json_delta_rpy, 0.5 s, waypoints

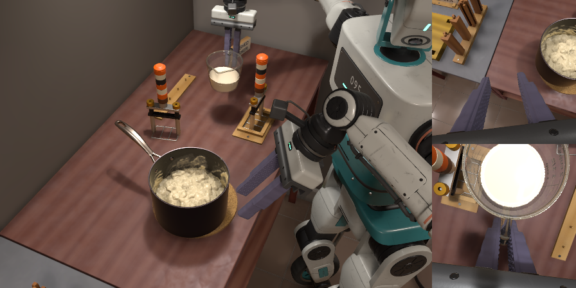R 313 -461 166, 6 14 -99, 89 -46 -1, 12. L 433 197 303, 56 -9 -83, -17 -99 0, 44. Base. Camera 587 686 941, -14 -71 -69, -98 19 0

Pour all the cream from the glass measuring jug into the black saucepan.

{"right": {"position": {"x": 68.9, "y": 72.2, "z": 47.6}, "rotation": {"roll": 0.5, "pitch": -1.0, "yaw": 21.6}, "grip": 0.00}, "left": {"position": {"x": -0.4, "y": 0.0, "z": 0.1}, "rotation": {"roll": -0.1, "pitch": 0.0, "yaw": 0.0}}}
